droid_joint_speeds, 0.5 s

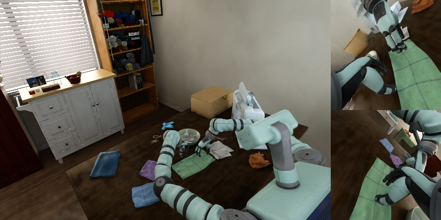R joints 94 55 -59 95 115 -74 7, 599 -59 75, -1 -2 -100, 31 95 -3, 38, tips 13 14 104, 18 64 106, 3 65 105. L joints 97 40 -54 69 114 -81 -1, 674 32 74, -2 2 -100, -34 94 3, 38, tips 13 -14 104, 17 -64 105, 3 -65 105. Torso joints 77. Base. Camera -24 540 845, 76 -44 -47, -54 -84 -8

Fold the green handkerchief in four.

[0.00, -0.17, 0.04, -0.12, 0.18, -0.12, -0.35, 0.53, 0.000, 0.000, 0.000, 0.000, 0.000, 0.000, 0.000, 0.000, 0.000, 0.03, -0.18, 0.06, -0.21, 0.18, -0.17, -0.39, 0.53, 0.000, 0.000, 0.000, 0.000, 0.000, 0.000, 0.000, 0.000, 0.000, 0.000, 0.000, 0.000, 0.000]
